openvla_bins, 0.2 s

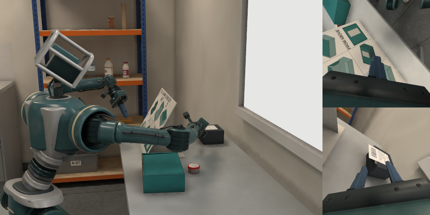R 198 111 1851, 22 7 97, 62 -78 -9, 50. L -184 40 1914, 44 87 -22, -47 43 77, 0. Base. Camera 1414, -1 -98 -22

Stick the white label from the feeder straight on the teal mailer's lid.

126 128 137 128 128 128 116 128 128 128 128 128 128 0 128 128 128
